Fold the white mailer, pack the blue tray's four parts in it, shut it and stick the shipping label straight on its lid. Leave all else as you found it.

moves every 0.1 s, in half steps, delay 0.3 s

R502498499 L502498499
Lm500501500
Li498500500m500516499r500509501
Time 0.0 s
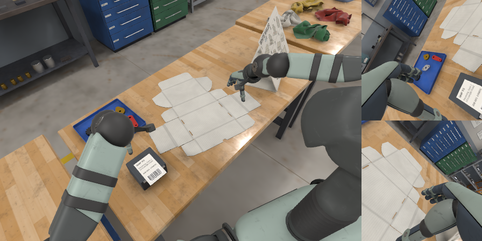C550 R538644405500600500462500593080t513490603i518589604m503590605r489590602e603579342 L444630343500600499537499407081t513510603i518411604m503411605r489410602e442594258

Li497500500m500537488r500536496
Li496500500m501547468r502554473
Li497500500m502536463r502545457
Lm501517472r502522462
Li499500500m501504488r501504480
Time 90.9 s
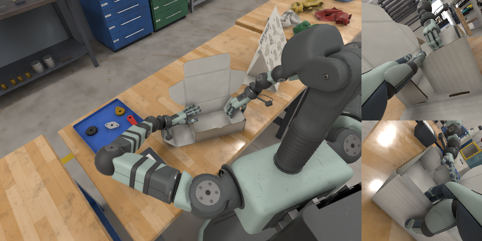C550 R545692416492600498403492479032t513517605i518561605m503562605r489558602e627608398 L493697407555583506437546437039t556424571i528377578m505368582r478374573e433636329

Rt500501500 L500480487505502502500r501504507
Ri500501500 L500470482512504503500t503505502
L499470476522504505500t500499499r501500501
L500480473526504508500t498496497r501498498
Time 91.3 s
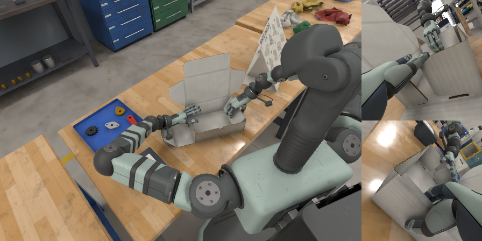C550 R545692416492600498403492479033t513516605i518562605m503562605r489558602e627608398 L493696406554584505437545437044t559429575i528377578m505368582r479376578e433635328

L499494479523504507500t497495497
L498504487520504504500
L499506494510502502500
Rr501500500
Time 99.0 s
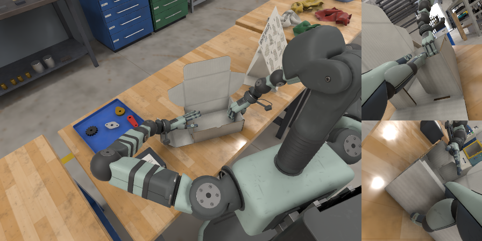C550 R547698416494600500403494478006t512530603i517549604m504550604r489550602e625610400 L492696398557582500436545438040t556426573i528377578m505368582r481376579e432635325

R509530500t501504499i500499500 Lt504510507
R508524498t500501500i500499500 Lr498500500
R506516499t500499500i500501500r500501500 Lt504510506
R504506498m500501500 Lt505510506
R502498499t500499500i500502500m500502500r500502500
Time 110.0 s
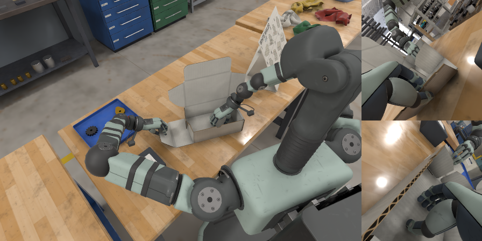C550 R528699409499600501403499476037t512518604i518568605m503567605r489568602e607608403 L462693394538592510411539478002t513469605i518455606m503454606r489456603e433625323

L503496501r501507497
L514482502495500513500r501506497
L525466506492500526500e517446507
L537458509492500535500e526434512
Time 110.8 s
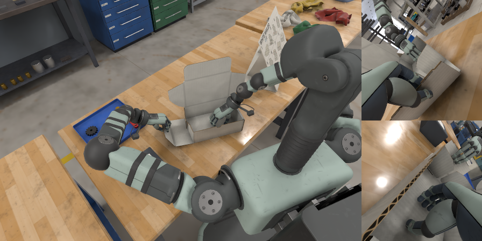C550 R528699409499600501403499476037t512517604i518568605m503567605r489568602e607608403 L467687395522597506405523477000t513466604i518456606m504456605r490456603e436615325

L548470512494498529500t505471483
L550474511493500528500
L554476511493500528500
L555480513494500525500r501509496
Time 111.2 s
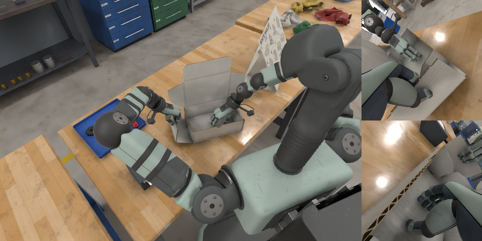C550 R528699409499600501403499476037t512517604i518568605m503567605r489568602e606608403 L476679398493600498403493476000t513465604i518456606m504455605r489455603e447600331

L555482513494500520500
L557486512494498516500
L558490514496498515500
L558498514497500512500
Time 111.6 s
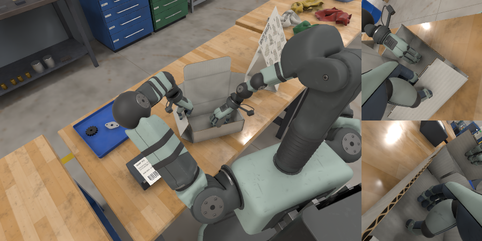C550 R528699409499600501403499476037t512517604i518568605m503567605r489568602e606608403 L486674400472596494407471478000t513465604i518456606m504455605r489455603e461591338

L557502512498500510500
L535504508499500507500r502510495
L514502502
hold
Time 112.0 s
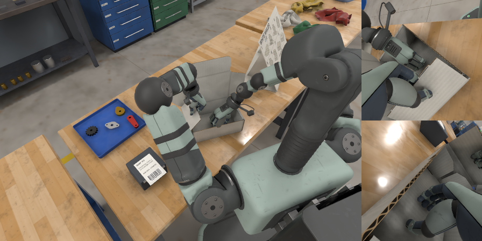C550 R528699409499600501403499476037t512518604i518568605m503567605r489568602e606608403 L498671403460591490411459478000t513465604i518456606m504455605r489455603e474587344

hold
L495492498501500493500t503481491i499512494m500505497r502506497
L482488495502500486500t500497499i500502499m500501500r500501500
L470484492506500480500t500501500i500499500m500499500r500499500
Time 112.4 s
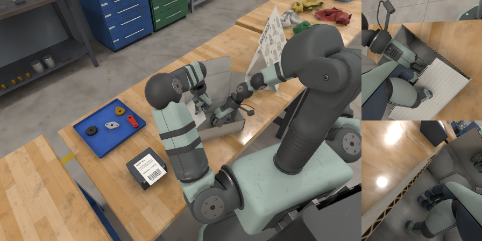C550 R528699409499600501403499476038t512515604i518566605m503567605r489568602e606608403 L502672404456589490413455479000t512466604i518456605m504456605r488456603e478587346

L459484489507500477500
L452482488508500474500t500501500i499500500m500499500r500499499e425522461
L448482489508500471500i499499500m500499500r500499500
L446482489506500471500t500503500i500496500m500496500r500496500
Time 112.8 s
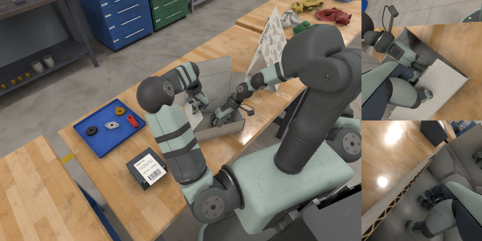C550 R528699409499600501403499476038t512516604i518567605m503567605r489568602e606608403 L498670403464593491410463478000t512467604i518455606m503455605r488455604e472587343

L447480488507500468500t500508500i500491500m500492500r501493499
L452482488510500457500t500511500i500489499m500489500r501488499
L452488488512500447500t500512500i500488499m500488500r501492499
L438500486514496442500t500512500i500488500m500488500r500488500
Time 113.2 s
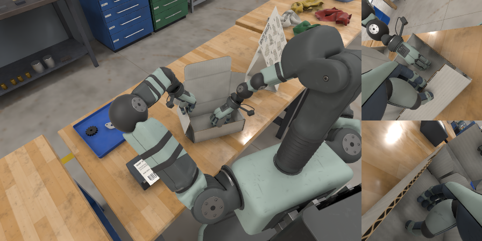C550 R528699409499600501403499476038t512516604i518566605m503567605r489568602e607608403 L488666400484599496404484477003t512469604i518453606m503453605r488453603e456592333

L427512482515492444500t501511500i500489500m500489500r500489500
L427518482513492454500m500493500r500490500
L439520483509492464500i500496500
L467512491506496480500t500501500
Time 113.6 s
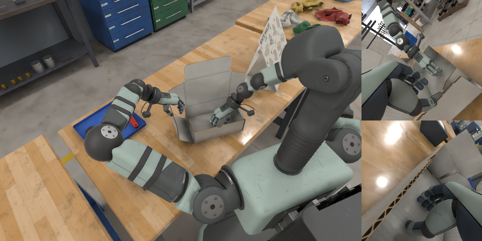C550 R528699409499600501403499476038t512516604i518566605m503567605r489568602e606608403 L477664397522597506406523476030t512482604i518440605m503439605r489441602e439607321

L492504497
hold
hold
L506526499503498492500
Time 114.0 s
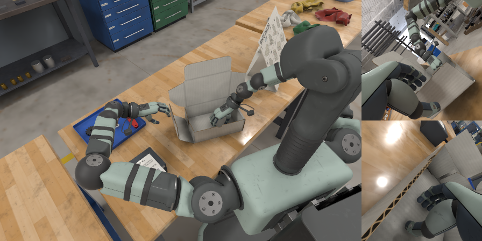C550 R528699409499600501403500476038t512515604i518566605m503567605r489568602e607608403 L464667394548587516417550474044t513489604i518433605m503432605r489432602e431622313

L510552497505496482500
L505562497505496482500
L507556501505498487500
L529542508503500492500
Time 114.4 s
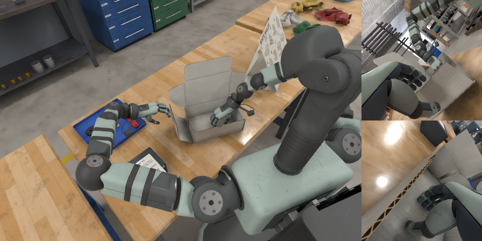C550 R528699409499600501403499476038t512516604i518566605m503567605r489568602e606608403 L465669394550585517419552474044t513489604i518432605m503432605r489432602e430624313

L546530513502500495500
L553514514503500492500
L556502515503500492500
L559496516502500495500
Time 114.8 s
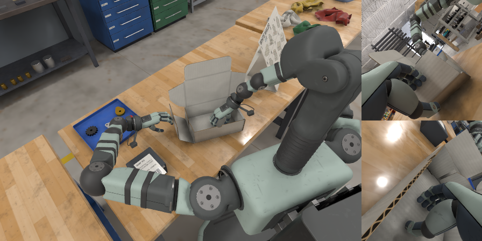C550 R528699409499600501403500476038t512515604i518566605m503567605r489568602e607608403 L468681394558579520425562475044t513489604i518432605m503432605r489432602e429633314

L561496515500500496500
L559498516501500497500e504510518
L553500514e504508518
L548504512
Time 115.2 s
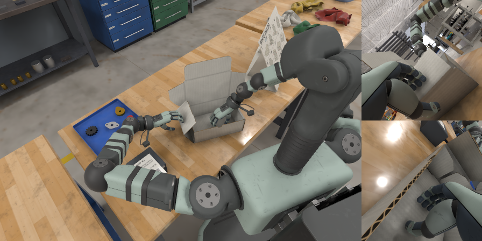C550 R528699409499600501403500476038t512515604i518566605m503567605r489568602e606608403 L480682398563575521429566476044t513489604i518432605m503432605r489432602e429636318

L541508511499500503500
L525512510496504511500
L513514509493506519500
L511518508491504527500
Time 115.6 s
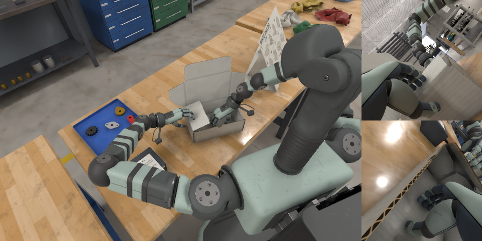C550 R528699409499600501403500476038t512515604i518566605m503567605r489568602e606608403 L492682400564574522430567476044t513489604i518432605m503432605r489432602e430637322

L512520506491502531500
L511522504490500534500
L508522503491500531500
L505514502495500518500i500501500
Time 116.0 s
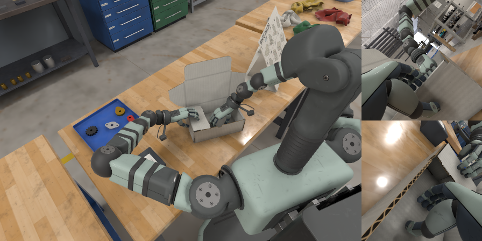C550 R528699409499600501403500476038t512515604i518566605m503567605r489568602e606608403 L496685402554582516421557476044t513489604i518432605m503432605r489432602e433632328

hold
hold
hold
L503504501497500508500t500498500r500502500
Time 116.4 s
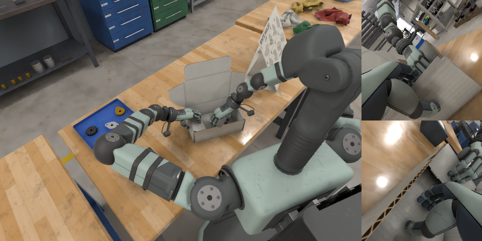C550 R528699409499600501403499476038t512516604i518566605m503567605r489568602e606608403 L497690402536592511411538474045t513489604i518432605m503432605r489432602e436625332

L503508501494500516500t500495500r500505500
L503510501493500519500
L500510500495500518500t500494500i500504500m500502500r500504500
L500510500495500518500t500494500r500501500
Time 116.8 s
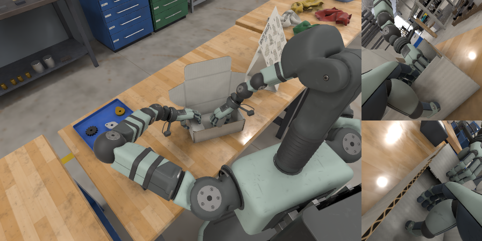C550 R528699409499600501403500476038t512515604i518566605m503567605r489568602e606608403 L496690402532594510410534473044t513489604i518432605m503432605r489432602e437624332

L500508500495500518500t500494500i500505500m500503500
L500508500493500517500t500494499i500505500m500503500r500501500
L500508500494500516500t501493499i500506500m500504500r500502500
L498506501495500513500t501492498i500507499m500505499
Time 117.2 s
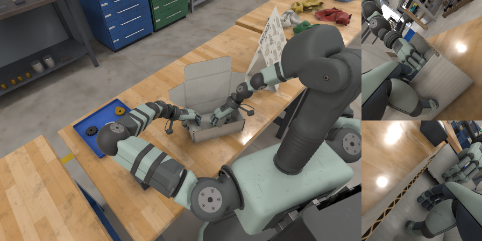C550 R528699409499600501403500476038t512515604i518566605m503567605r489568602e606608403 L496692402519598506406520472037t513483604i518435605m503433605r489436602e440618335

L498504501496500511500t501492498i500507498m500505499
L497506499498500510500t500491498i500508498m500505499r500502500
L497506499498500510500t500491498
L497504499t500491498i499508499m500504499r500502500
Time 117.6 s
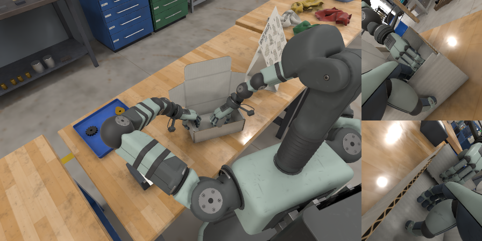C550 R528699409499600501403499476038t512516604i518566605m503567605r489568602e606608403 L495693402508600502405509472027t513478604i518439605m503437605r489437602e443614338

L496504500t501491498i499509498m500505499r500502500
L495506498t501490497i499510498r500503500
L495506498t501489497i500511498m500506499
L496506500t501489497i500512498m500507499r500503499
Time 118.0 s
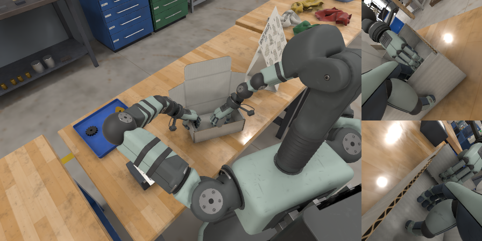C550 R528699409499600501403499476038t512516604i518566605m503567605r489568602e606608403 L494694402503600501404504472023t513475603i518440605m503439605r489439602e445612339

Lt501488497i500512497r501504499
L497506499t501487496i500513496m500507498
Lt501486496i500513496m500507498
Lt501486495i499514496m501508497
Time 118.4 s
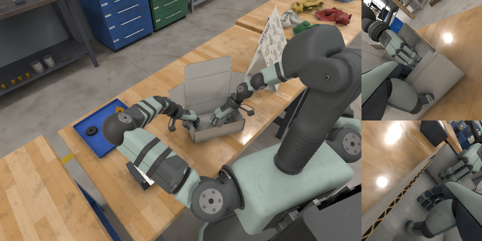C550 R528699409499600501403499476038t512516604i518566605m503567605r489568602e606608403 L494694402503600501404503472018t513472602i518442605m503441605r489441602e445612339

L500504500t502485495i499514496r500503499
Lt502484494i499515495m501508497
Lt502483493i500515495m500508497r500503499
Lt502481493i500516495m500509498
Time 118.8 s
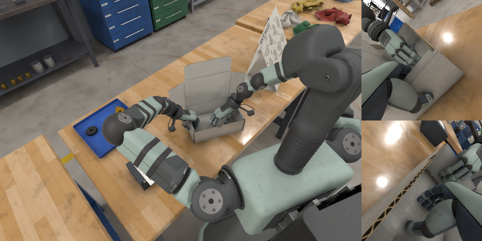C550 R528699409499600501403499476038t512516604i518566605m503567605r489568602e606608403 L494695402503600501404503471015t513471602i518444605m503443605r490442602e445612339

hold
Lt502480492i499517494m500509497r500503500
Lt502479491m500509496
hold
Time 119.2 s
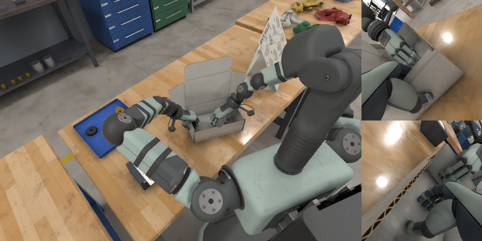C550 R528699409499600501403499476038t512516604i518566605m503567605r489568602e606608403 L493695402503600501404503471013t513470602i518445605m504444605r490443601e445612339

Lt503478490i498518493m500509496r500504499
Lt503477489m500510496
L505502502t502487495i500510497m500505498r500502499
L511500504500500496500t500499500i501501500m501500500r500499500
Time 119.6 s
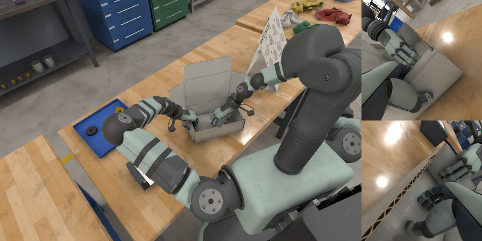C550 R528699409499600501403499476038t512516604i518566605m503567605r489568602e606608403 L493695402503600501404503471011t513469602i518446605m503445605r490444602e445612339

L515500504t500501500i501499500m500499500
L515502504501500497500i501498500m500498500r500498500
Lt501497499m500498500r500498500
L508502503t501496499i501498500m500498500r500498500
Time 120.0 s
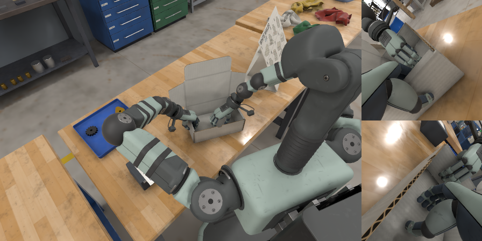C550 R528699409499600501403500476038t512515604i518566605m503567605r489568602e606608403 L494695402504600501404504471015t512473603i518446605m503445605r490444601e445613339

Lt501498499i500495500m500495500r500495500
Lt500503500i500493500m500493500r500495501
Lt500505500i499493500m500493500
Lt500505500i499495500
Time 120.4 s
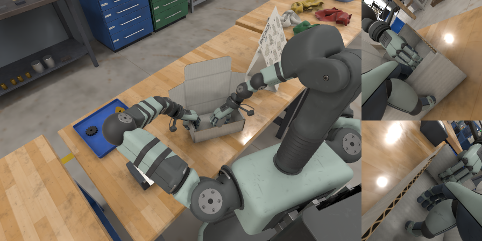C550 R528699409499600501403500476038t512515604i518566605m503567605r489568602e606608403 L495695402504600501404505471022t513477604i519443605m503442605r490442601e445613340

Lt500504500m500500501
Lt500502501i500501500
Lt500497500i500501500m500501500r500501500
Lt501488499i500506500m500502499r500502500
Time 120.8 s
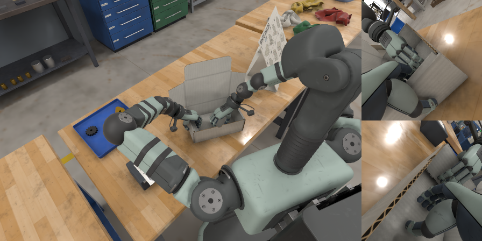C550 R528699409499600501403499476038t512516604i518566605m503567605r489568602e606608403 L496695402505600501404505471035t512483604i518435605m503435605r489437602e445613340

L500502500t502476494i499512498m500506498r500504499
L497502499t504466486i499519495m500510497r500506499
L498502501501500502500t504467485i499518495r500506499
L503502501499500503500t504468485i500517495m500509498r500505499
L505500502i500517494m500508498r500504499
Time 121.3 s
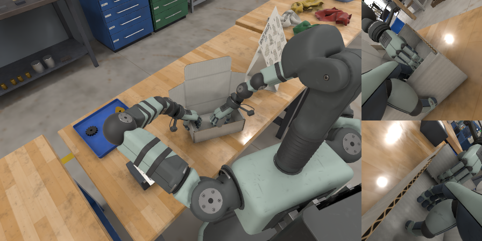C550 R528699409499600501403500476038t512515604i518566605m503567605r489568602e606608403 L495695402505600501404505471028t513479604i518439605m503438605r489438602e445613340

L505500502t504472486i500517494m501508498r500504499
L504500500
L503502501
L503502501r501503500
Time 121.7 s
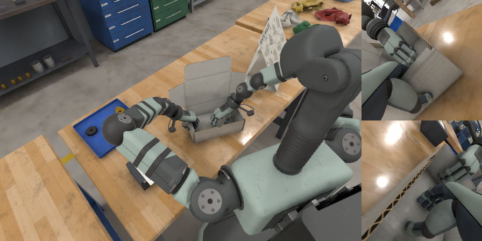C550 R528699409499600501403500476039t512515604i518565605m503567605r489568602e606608403 L493696402503600501405503470011t513470602i517447604m503445603r489444601e445613340

L504502500
L504502500t504475487r500504499
hold
hold
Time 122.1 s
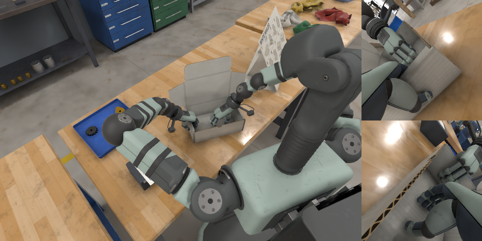C550 R528699409499600501403500476039t512515604i518566605m503567605r489568602e606608403 L493696401503600501404503471008t513467602i518447604m504446603r489445601e445613340

L504500500
L504496500
L504496500
L504494500t503477488i499516493m500507497r501505499
hold
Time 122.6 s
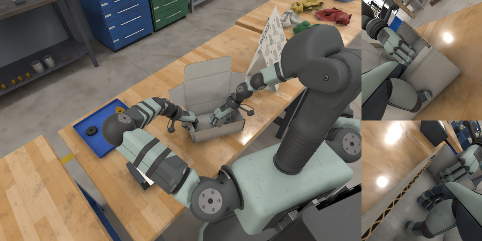C550 R528699409499600501403500476039t512515604i518566605m503567605r489568602e606608403 L493696401503600501404503471007t513467601i518447604m504446603r489445601e445613340

Lt503474487i499519492m500510497
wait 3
Lt504473485m500510495r500506498
L504498500t504476488i501517493m500509496r500505498
L505504502502500499500t503480491i501514495m500507497
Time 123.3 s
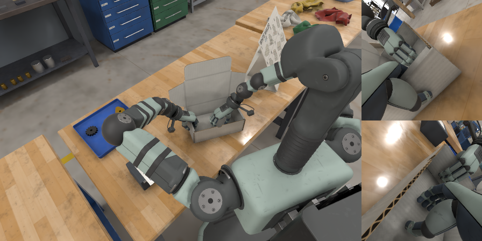C550 R528699409499600501403500476039t512515604i518566605m503567605r489568602e606608403 L493696401503600501404503471007t512467602i516448604m504447604r490446602e445613339

L507510501503500496500t502483493i501512496m500506497r500504499
L504518500t502485494i500510497m500505498r500503499
R509524500 L504524500t502486495i500508497m500504498r500502499
L504528500t501487496i500507498m500503499
L502528499t501487496i500504499m500501500
L502524499t502487496i500503499r500500501
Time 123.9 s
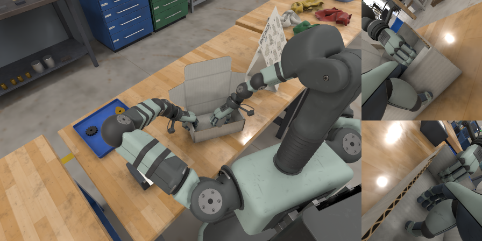C550 R528699409499600501403500476039t512515604i518566605m503567605r489568602e606608403 L493696401505600503404506471007t512469603i517449604m503448604r489447601e444614339

Lr500499501
Lt502488496
Li500503499r500501500
hold
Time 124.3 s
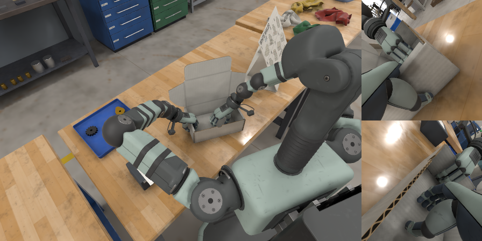C550 R528699409499600501403500476039t512515604i518566605m503567605r489568602e606608403 L493698402505600503404506471008t512470604i517450604m503449603r489448601e444615340

hold
L502510499t503478490i500508497m500503498r501502499
L502506499t505470483i499514494m501506497r501504499e498508501
L504502500t505469483m501507497e498508501
L504498500t505469483i499514494m501507497
Lr500503499
L505498502499500498500
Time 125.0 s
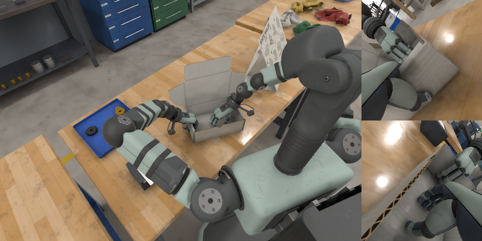C550 R528699409499600501403500476039t512515604i518566605m503567605r489568602e606608403 L493698401504600502404505471005t512468603i517452603m503450603r490449601e444615340

Lr500503499
Lt506470483
hold
hold
